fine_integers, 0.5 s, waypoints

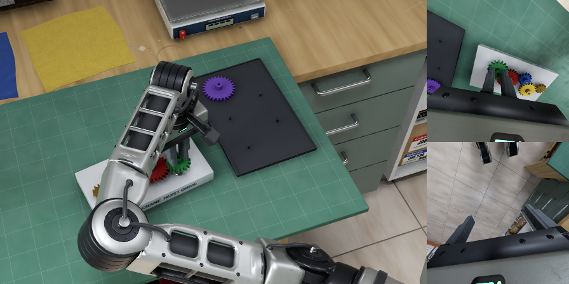R 398 -65 279, 0 0 -100, 0 100 0, 110. L 203 540 85, 0 0 -100, -91 41 0, 14. Base. Camera -393 126 1088, 52 30 -80, 49 -87 0
39821,-6472,27854,2,-31415,-4,11000,20305,54015,8544,-17015,26380,-44,1423,0,0,0

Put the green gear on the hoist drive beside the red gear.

39822,-6470,27851,3,-31415,-4,11000,20346,54166,7602,-16899,26454,-44,8,-6,-1,1
